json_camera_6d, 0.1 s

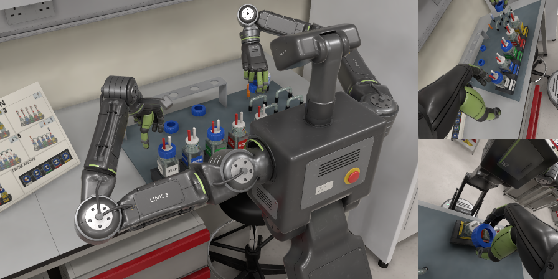R 157 -173 1559, 0 79 61, 20 60 -77, 48, tips 16 9 124, 23 72 125, 6 72 125, -10 42 56, -22 42 51. L -152 -10 1278, 1 81 59, -29 57 -77, 60, tips 15 -9 125, 24 -85 126, 7 -84 125, -10 -40 66, -21 -40 59. Base. Camera 1038, -2 -80 -60
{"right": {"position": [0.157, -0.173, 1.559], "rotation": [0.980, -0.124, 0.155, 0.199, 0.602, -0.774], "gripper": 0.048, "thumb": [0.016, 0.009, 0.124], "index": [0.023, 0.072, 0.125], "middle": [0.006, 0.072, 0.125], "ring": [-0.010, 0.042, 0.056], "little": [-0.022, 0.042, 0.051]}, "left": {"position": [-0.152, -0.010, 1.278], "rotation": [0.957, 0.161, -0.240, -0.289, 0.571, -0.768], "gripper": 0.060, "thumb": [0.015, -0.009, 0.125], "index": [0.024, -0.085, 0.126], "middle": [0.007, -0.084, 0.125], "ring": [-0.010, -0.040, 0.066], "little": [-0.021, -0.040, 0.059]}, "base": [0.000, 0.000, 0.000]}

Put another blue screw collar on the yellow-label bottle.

{"right": {"position": [0.166, -0.149, 1.537], "rotation": [0.866, -0.305, 0.396, 0.499, 0.522, -0.691], "gripper": 0.033, "thumb": [0.016, 0.026, 0.123], "index": [0.023, 0.064, 0.123], "middle": [0.006, 0.064, 0.123], "ring": [-0.010, 0.043, 0.056], "little": [-0.022, 0.041, 0.051]}, "left": {"position": [-0.152, -0.010, 1.277], "rotation": [0.957, 0.161, -0.239, -0.288, 0.571, -0.768], "gripper": 0.060, "thumb": [0.015, -0.010, 0.125], "index": [0.024, -0.085, 0.126], "middle": [0.007, -0.084, 0.125], "ring": [-0.010, -0.040, 0.066], "little": [-0.022, -0.040, 0.058]}, "base": [0.000, 0.000, 0.000]}
